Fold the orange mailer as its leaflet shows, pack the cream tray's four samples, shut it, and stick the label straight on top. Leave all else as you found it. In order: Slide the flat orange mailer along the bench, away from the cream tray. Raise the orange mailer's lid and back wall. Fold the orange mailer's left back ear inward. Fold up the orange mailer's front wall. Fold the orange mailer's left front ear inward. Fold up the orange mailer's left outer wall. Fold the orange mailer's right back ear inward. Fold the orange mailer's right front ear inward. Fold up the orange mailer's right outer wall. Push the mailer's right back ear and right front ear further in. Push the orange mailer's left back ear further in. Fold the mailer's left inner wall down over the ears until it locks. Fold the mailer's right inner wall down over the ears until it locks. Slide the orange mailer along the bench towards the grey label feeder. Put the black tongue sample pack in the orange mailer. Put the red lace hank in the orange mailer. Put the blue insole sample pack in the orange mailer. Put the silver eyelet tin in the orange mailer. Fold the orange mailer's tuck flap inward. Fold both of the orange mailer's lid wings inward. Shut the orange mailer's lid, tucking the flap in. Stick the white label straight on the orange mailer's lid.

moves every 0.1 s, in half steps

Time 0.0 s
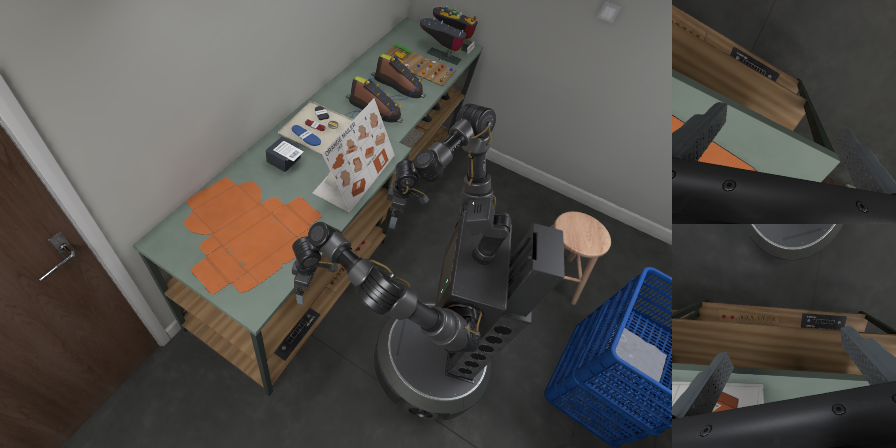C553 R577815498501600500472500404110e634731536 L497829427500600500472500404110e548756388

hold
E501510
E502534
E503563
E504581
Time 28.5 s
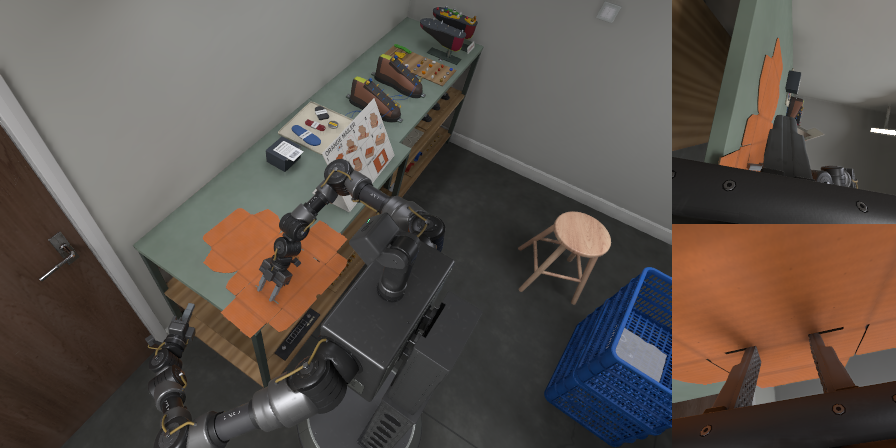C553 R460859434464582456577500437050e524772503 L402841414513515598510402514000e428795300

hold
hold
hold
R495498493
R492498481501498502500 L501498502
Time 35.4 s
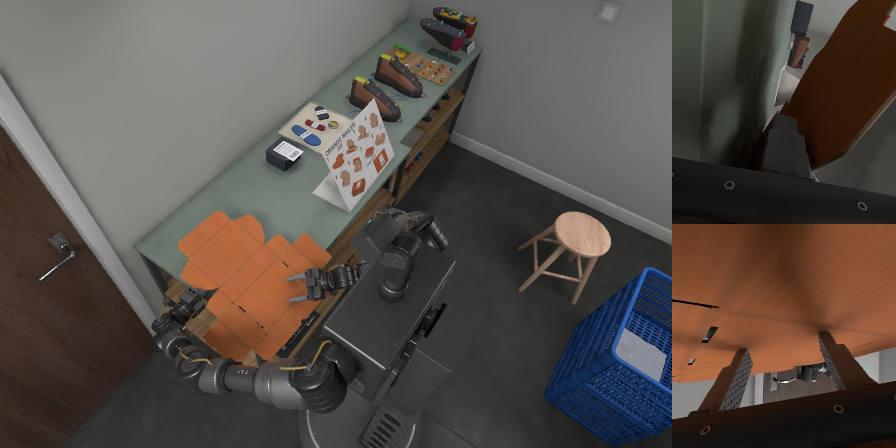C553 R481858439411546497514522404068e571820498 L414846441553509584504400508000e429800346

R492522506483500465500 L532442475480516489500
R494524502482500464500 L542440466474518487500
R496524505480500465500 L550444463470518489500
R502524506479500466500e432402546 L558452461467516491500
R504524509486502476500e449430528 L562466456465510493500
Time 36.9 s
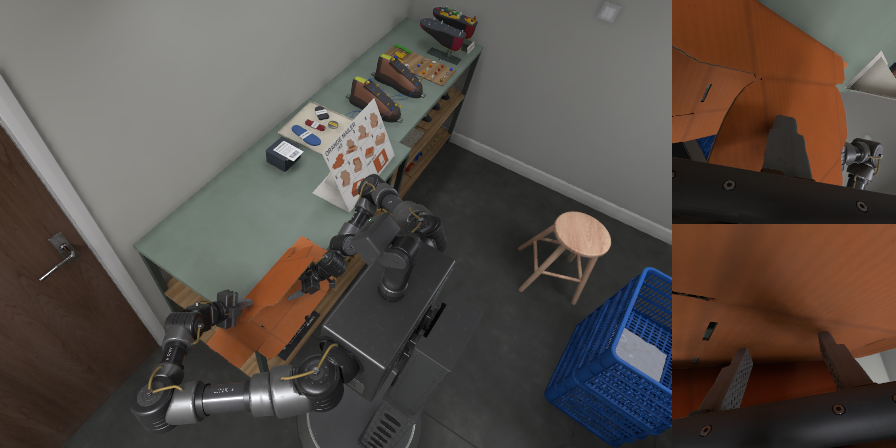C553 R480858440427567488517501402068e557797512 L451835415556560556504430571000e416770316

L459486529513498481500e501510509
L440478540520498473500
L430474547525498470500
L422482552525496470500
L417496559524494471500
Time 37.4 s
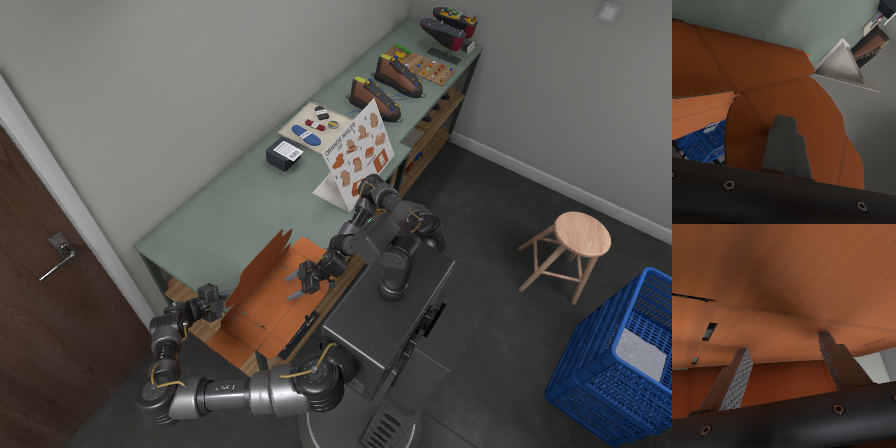C553 R480858440427567487517500401068e557797512 L437830424566537566487420559000e417776322

L417520559520488473500
L418540560518480477500
L426554555516476481500
L437556547514476485500
L461540528509482491500
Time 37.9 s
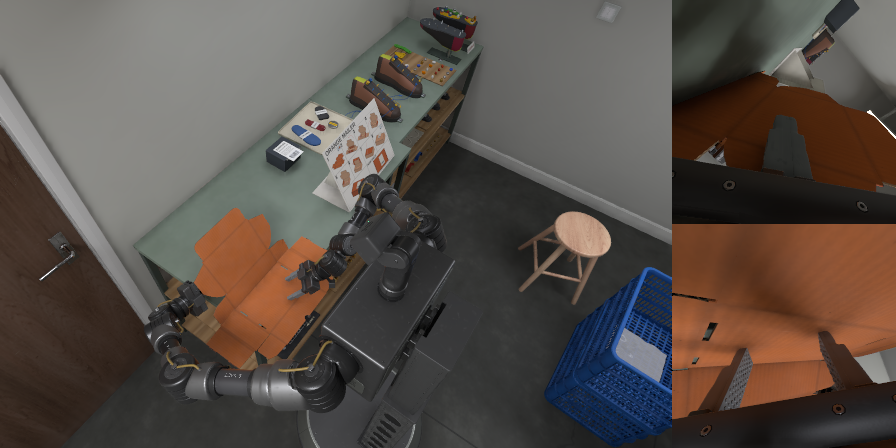C553 R480858440427567487517500401068e557797512 L419838437560514579464417542000e423792339

L483518514
hold
hold
hold
hold
hold
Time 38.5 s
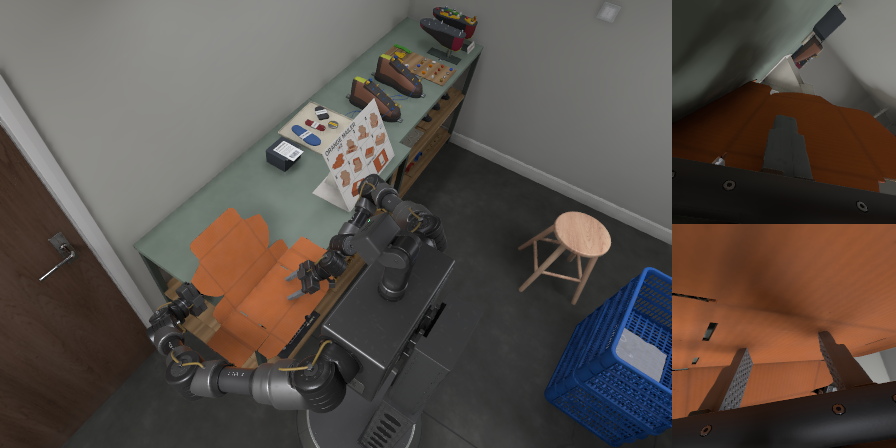C553 R480858440427567487517500401068e557797512 L417840439557512581462416540000e425795341

L497504502
hold
hold
hold
L474506470
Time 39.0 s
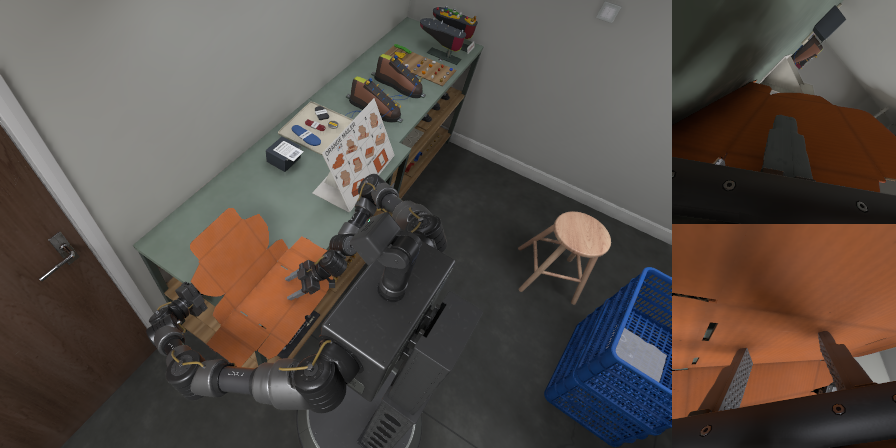C553 R480858440427567487517500401068e557797512 L417840439557512581462416540000e425795341

L449510438500500503500
L427512414501500504500
L429510413500502507500
L446508420501504519500
R501516502503498493490 L472502432502504530500
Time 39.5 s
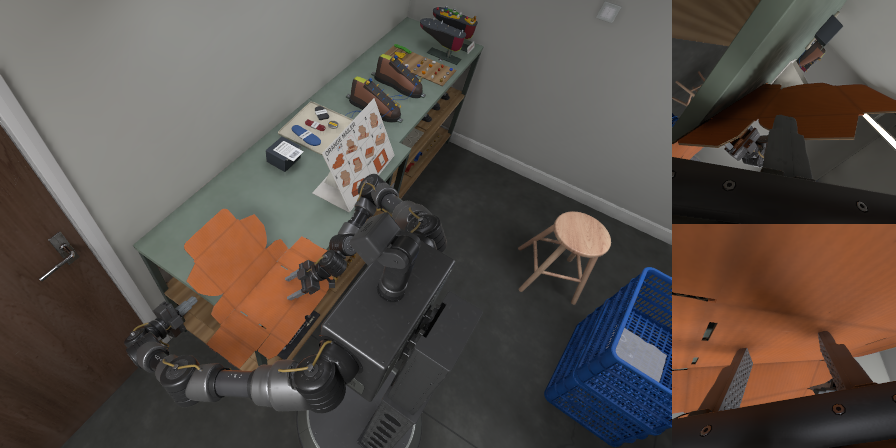C553 R480858441427567487517500401068e557797512 L402843419557517580471413539000e423792337

R500492500503496493500 L494502443504506537500
R496466498504492492500 L502502450503506539500
R484458499508482490500 L510514461503506539500
R478472503511472485500 L515524470503506542500
R477494506513468481500 L523542481502506540500
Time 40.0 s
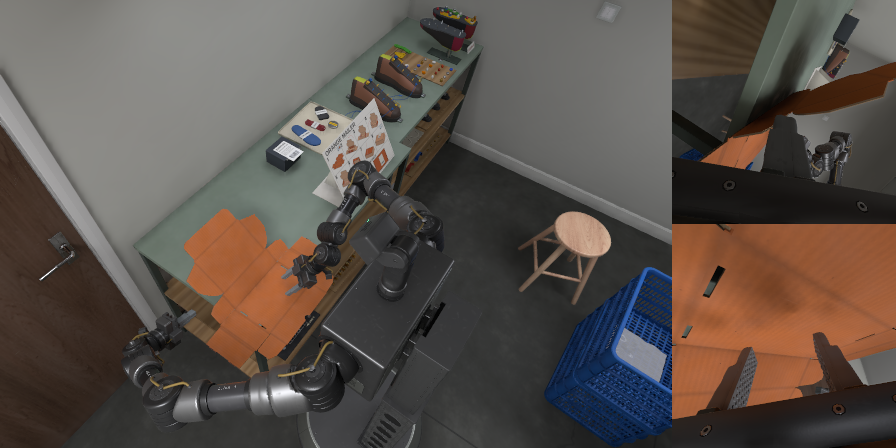C553 R477853441435574481531503405058e546783514 L404846408552534578504407538000e419783320

R476500507512466479500 L526552489502506538500
R477504506512464479500e441430485 L524550496502506530500
R477504506513464481500 L516536498503504522500
R477504506513466481500 L509520499
R477502506513466481500
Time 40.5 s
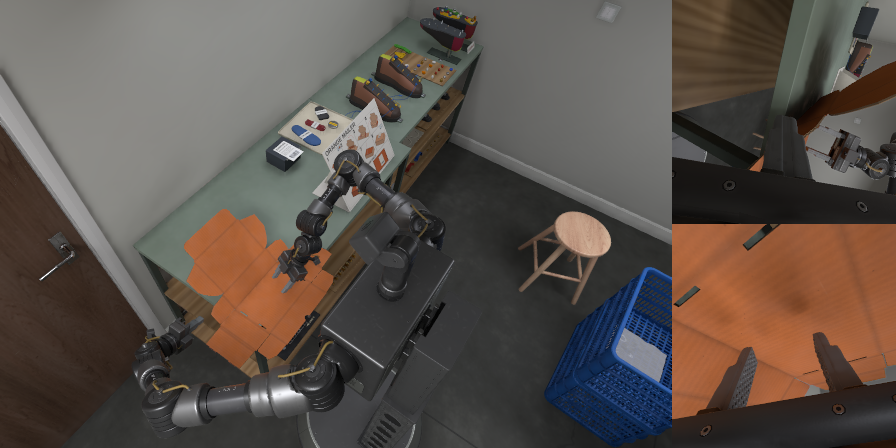C553 R471853442455586474559506419058e532767510 L408855407547542578523409535000e419783317

R477502506513466481500 L500502500
R479502508513466481500
R479504508512466482500
R480506507512466482500
R482518505510472486500
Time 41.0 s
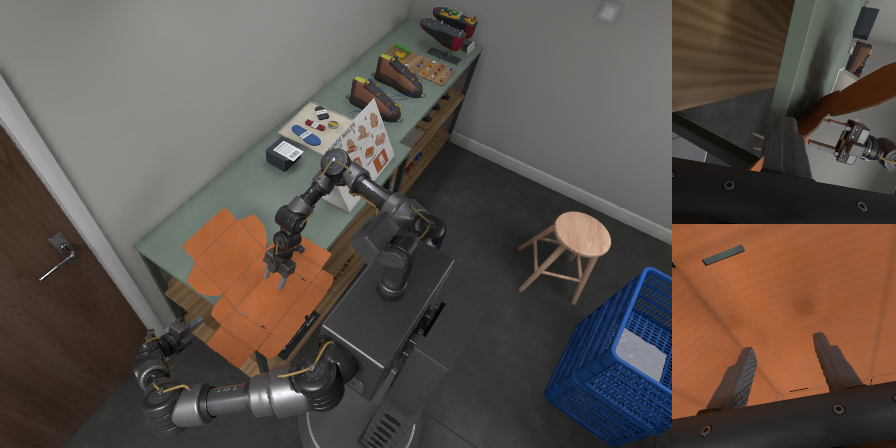C553 R466854444478594473580502440058e520759502 L408855407547542578523409535000e419783317

R488530504508480490500
R494542502e479516478
R498542501500496497500
R501528502
R501524502
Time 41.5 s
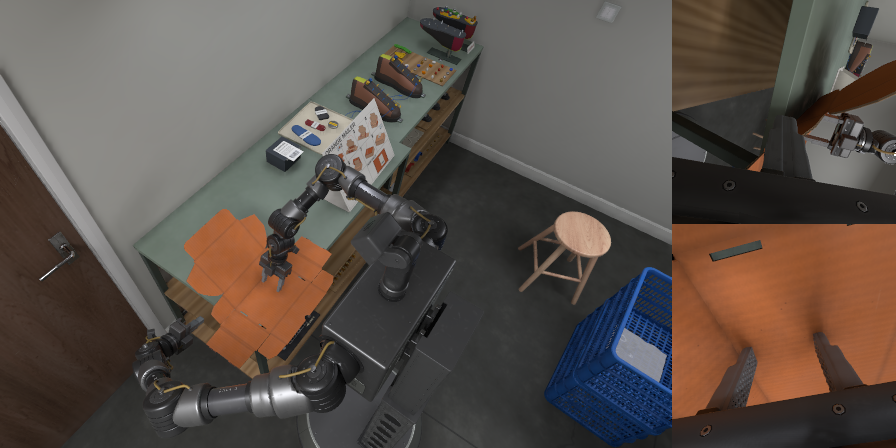C553 R465860444483595473584500446058e516761498 L409855407547542578523409535000e419783317

hold
hold
R501524502503500500500
hold
hold
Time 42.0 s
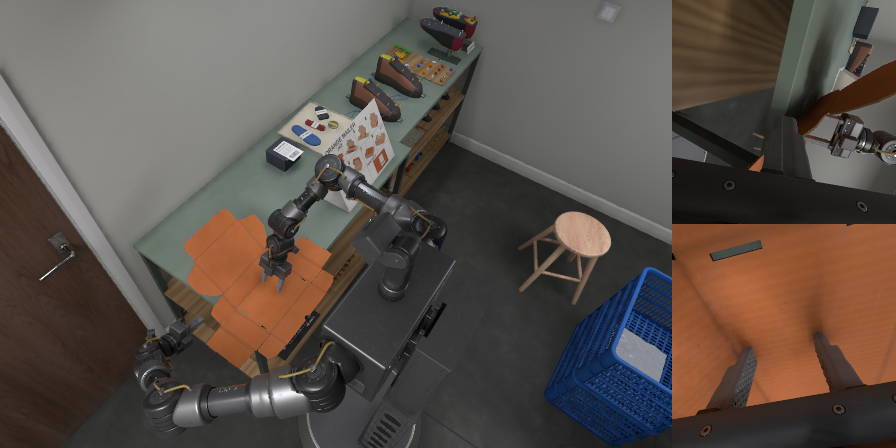C553 R465860444483595474584500446058e515760497 L408855407547542578523409535000e419783317

hold
L516506523
L535510539
L555506540
L559496525
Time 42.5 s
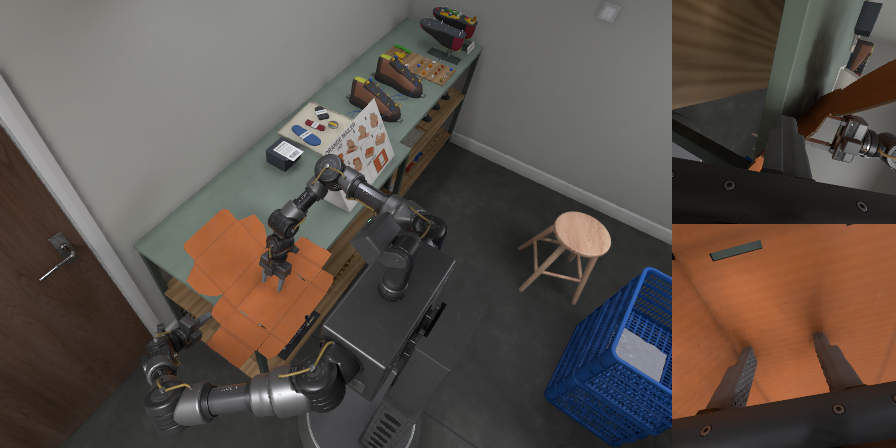C553 R465860444483595474584500446058e515760497 L416856413547542578523409535000e419784318

L564480497
L567470477
L575468481497500502500e498466448
L578474504493500505500
L573482534487502506500
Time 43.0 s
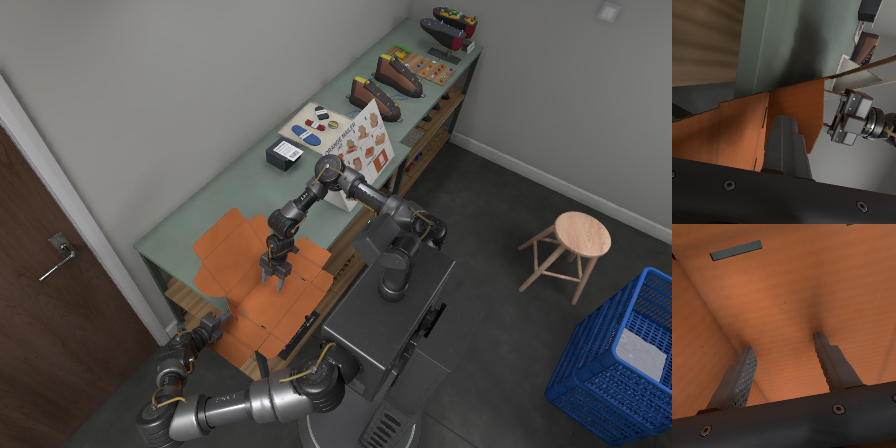C553 R465860444483595474584500446058e515761497 L434849411545546577525411538000e419778308

L562490557486502508500
L542502571486502508500
L526510568487500506500
L511510546491500504500
L502504516497500502500
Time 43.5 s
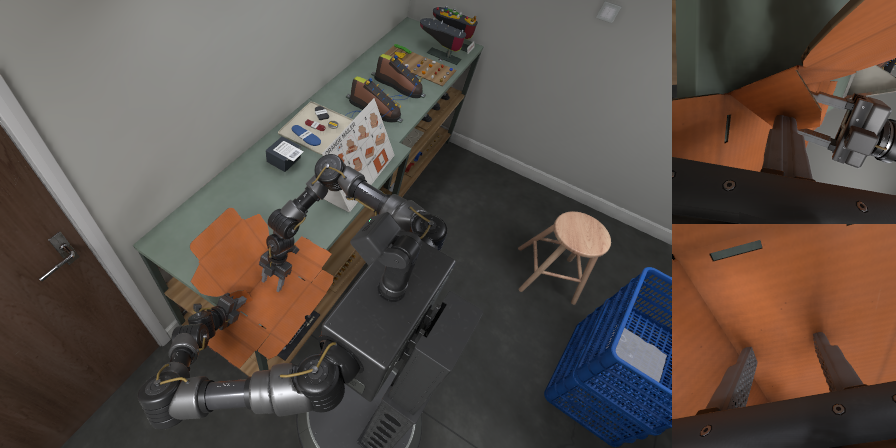C553 R465860444483595474584500446058e515760497 L443849425543556571530417547000e417777321

L488498476505500497500
L478494445511500492500
L460498426513500491500e508500428
L451504420513500491500e511498431
L463510409510500493500
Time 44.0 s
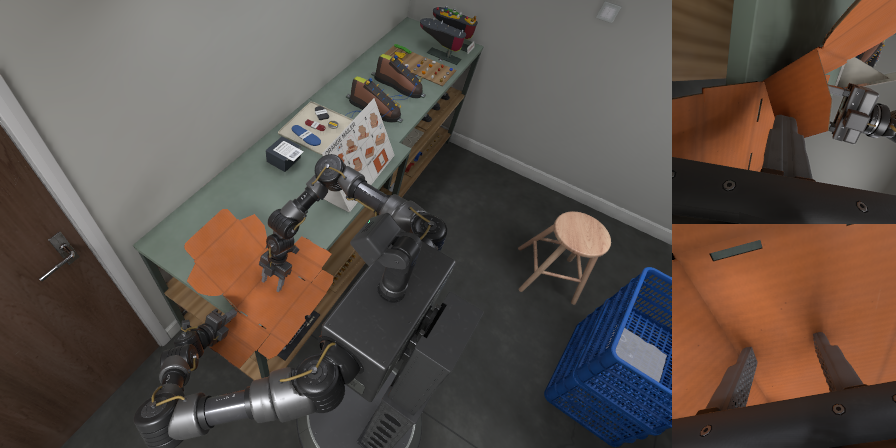C553 R465860444483595474584500446058e515761497 L436849409546547576525412539000e419776308

L491510401506500498500
L537508417504498509500
L575504447504496519500
L603504476506496525500
L612504492507496527500
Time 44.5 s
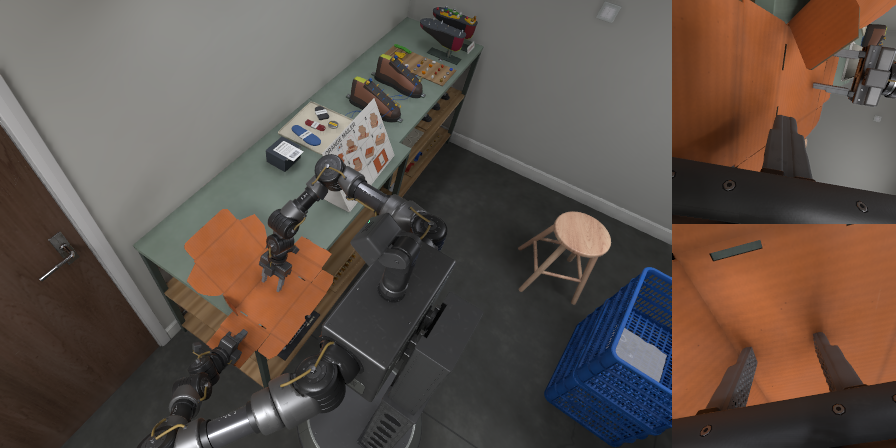C553 R465860444483595474584500446058e515761497 L450850394538548579536414536000e424776290

L614502498507494527500e515526482
L614502498507494527500e515538494
L612504499508494529500e520556501
L612510502509494530500e529582506
L607522506509494533500
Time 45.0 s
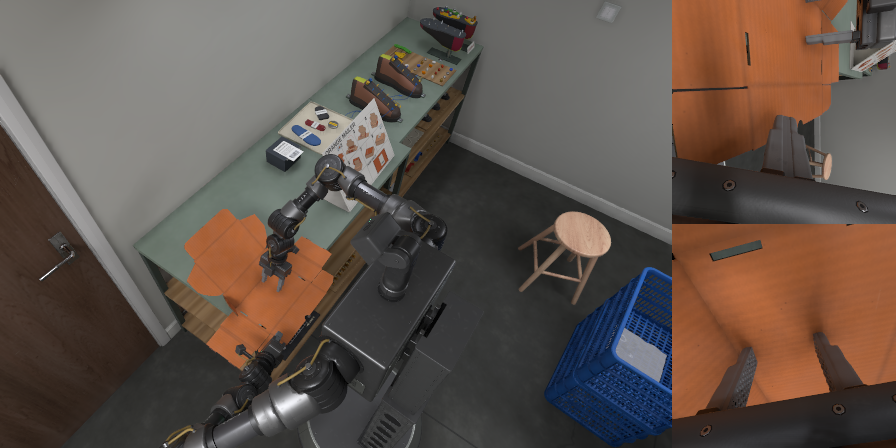C553 R465860444483595474584500446058e515760497 L479851394521550584555423532000e429788289

L603534511510494535500
L594548519509492533500
L578560531507492531500
L545574549505496521500
L509572565501498509500e527556566
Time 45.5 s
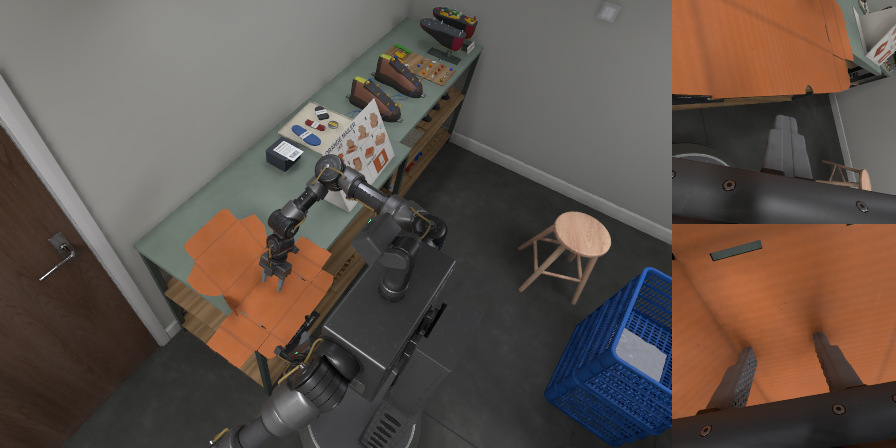C553 R465860444483595474584500446058e515761497 L498865401505548587571436531000e449820295

L478522559495496496500e482508561
L468464542489494488500e456476545
L466424529483490480500e437450542
L464416528480488475500
L449428538477482474500
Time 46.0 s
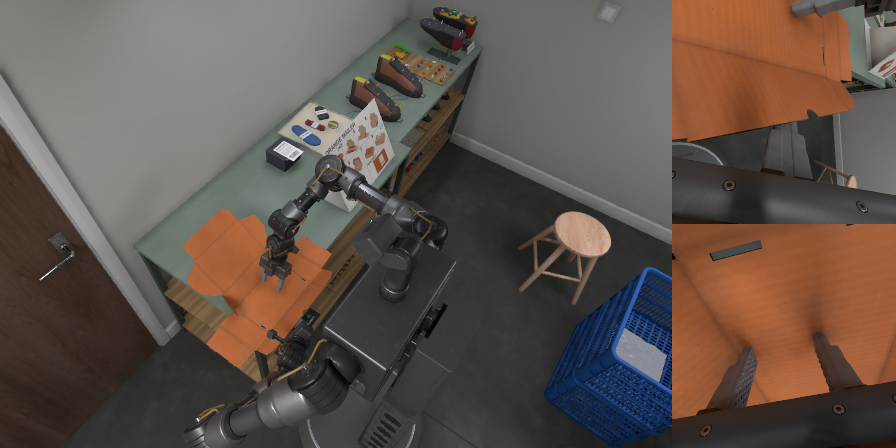C553 R465860444483595474584500446058e515761497 L493853409507558581559432543000e438814308

L441448544476482476500
L434468549476482480500
L427482549474484484500
L426500547474488491500e451326635
L427516542474494498500e482366610
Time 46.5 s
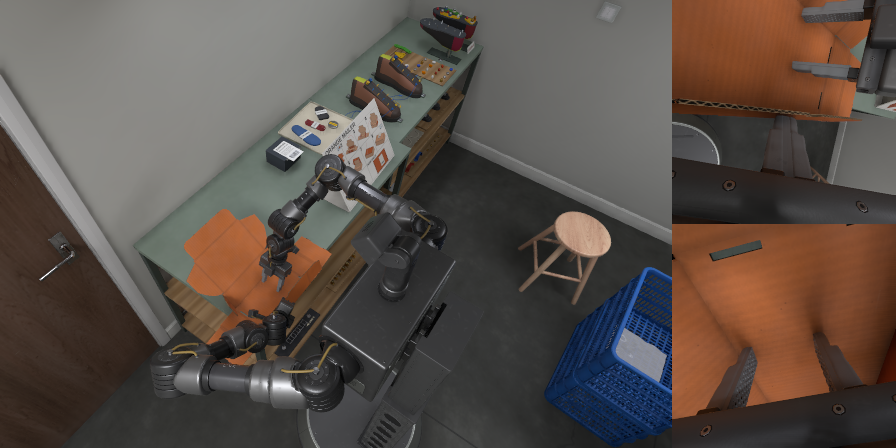C553 R465860444483595474584500446058e515761497 L478848420507572569543435563000e418777338

L441522531480498502500
hold
L494500499500498500500
L518488485509496499500
L543486470517500500500
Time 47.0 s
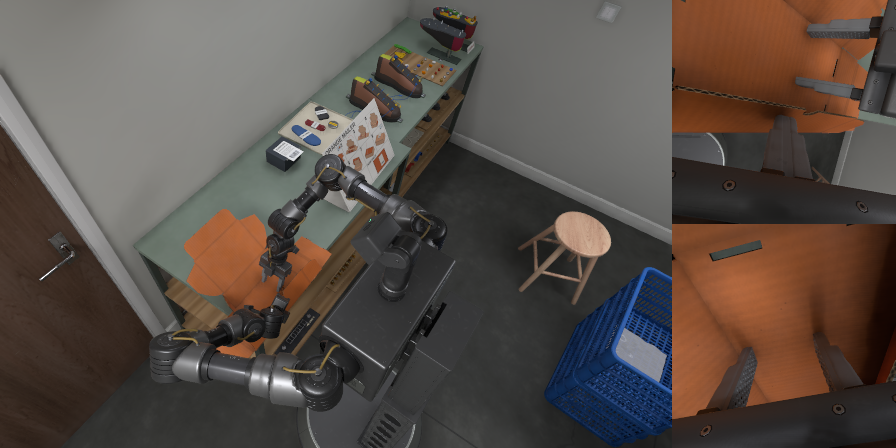C553 R465860444483595474584500446058e515761497 L476848420506573568542437565000e417769344

L558494461522506504500
L557506460523510508500
L546516465521512512500
L528518478515510511500
L510512490509506509500
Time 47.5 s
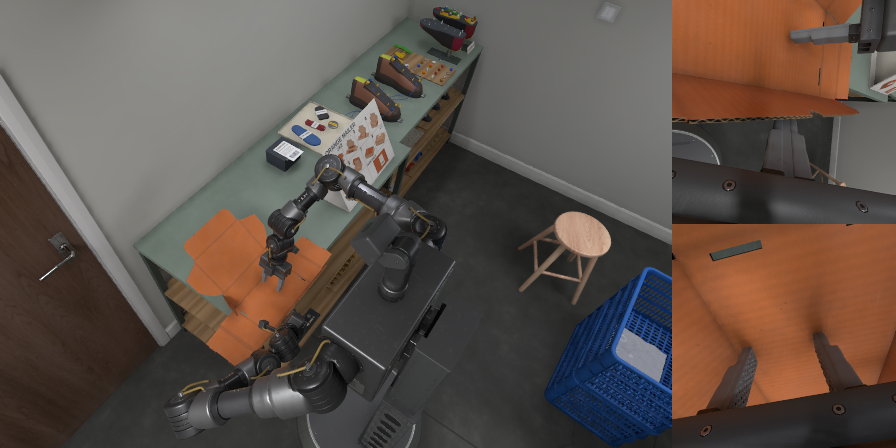C553 R465860444483595474584500446058e515760497 L488849412507562578552431550000e427800320

hold
hold
hold
L498502501
hold
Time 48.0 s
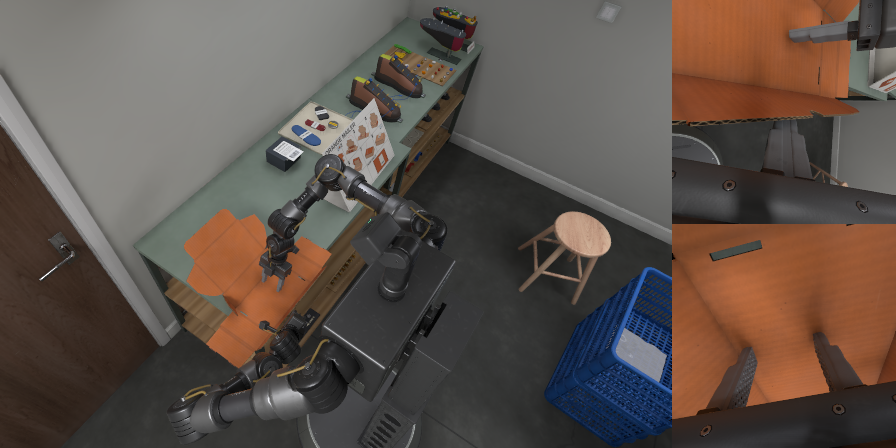C553 R465860444483595474584500446058e515760497 L488849412507562578553431550000e428803317

L494500487501502494500e491482487
L486498463502504486500
L474498435505506479500
L468498413508508470500
L461500410509510467500
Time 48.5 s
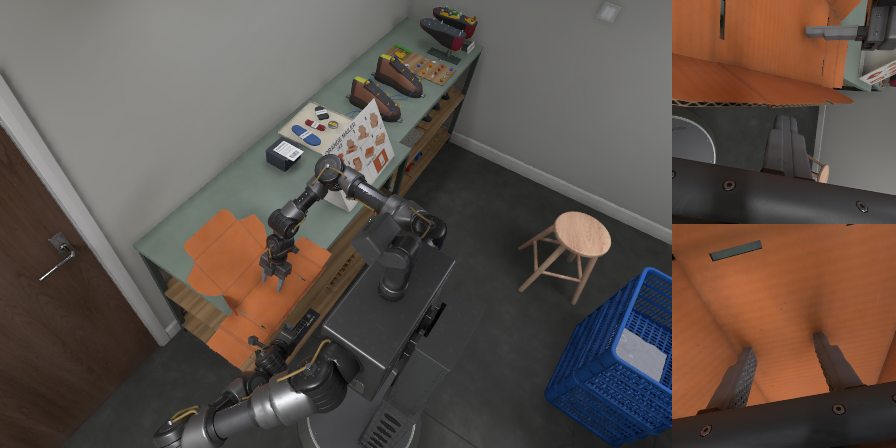C553 R465860444483595474584500446058e515761497 L483849398520556580543422544000e426793301

L456508423510510469500
L451518441506510471500
L448524454506510471500e507460454
L441522465506510474500e502470474
L436516474507508478500e501480487
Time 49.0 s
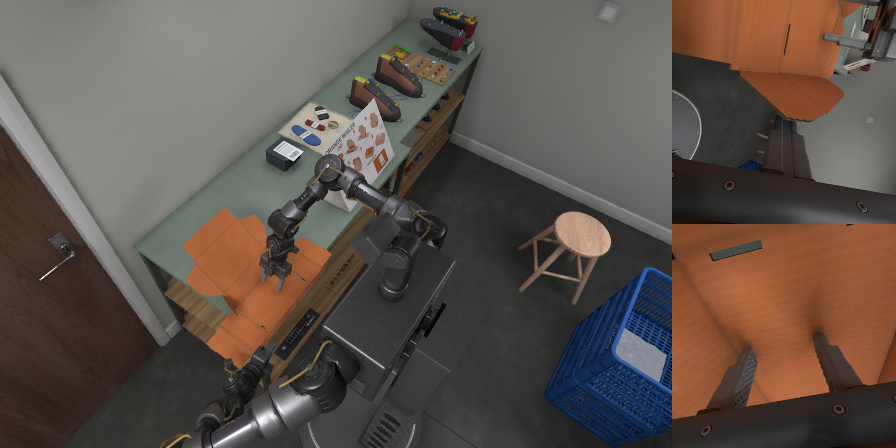C553 R465860444483595474584500446058e515761497 L471853385538544581527411536000e429781283

L433504496506506484500e496486501
L434490524e487486519
L443484555499502498500
L457484574492500503500
L483490580487500506500
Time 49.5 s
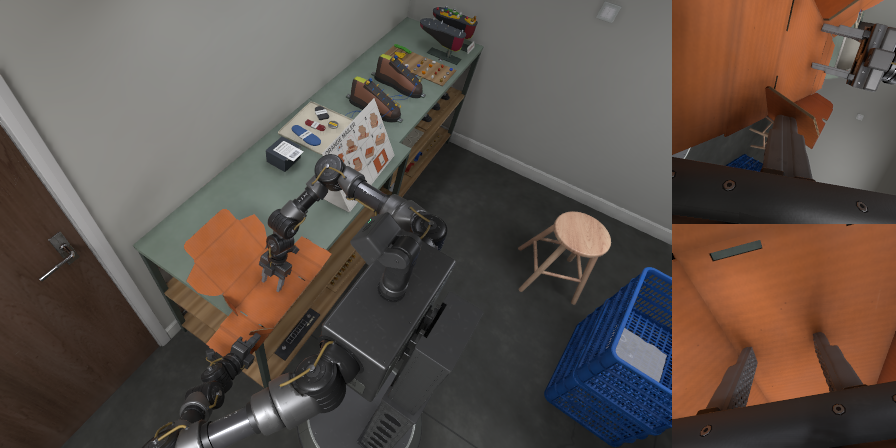C553 R465860444483595474584500446058e515760497 L458850394542543580524410536000e425778289

L509492582485500510500
L533498575484500512500
L549504563484500509500e479506578
L544508542487500506500e485504562
L524506520
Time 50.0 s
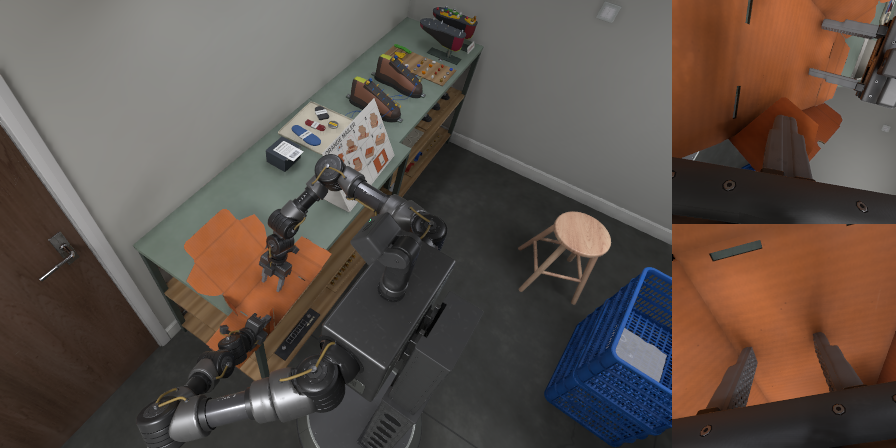C553 R465860444483595474584500446058e515761497 L467850409538556574530417547000e419778307

L493500497502500499500
L463496475508500494500
L448496451513500491500
L449504431516498491500
L463510413
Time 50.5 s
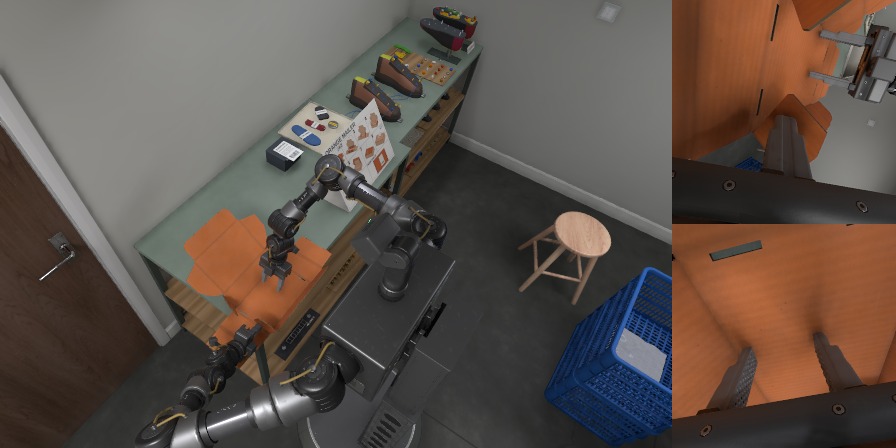C553 R465860444483595474584500446058e515761497 L458850398540547579526412540000e422778296

L481516401501496502500
L496520393493496507500e532470414
L501524390488494511500e536468419
L493538400488496511500e535480431
L480564416492498506500e531508454
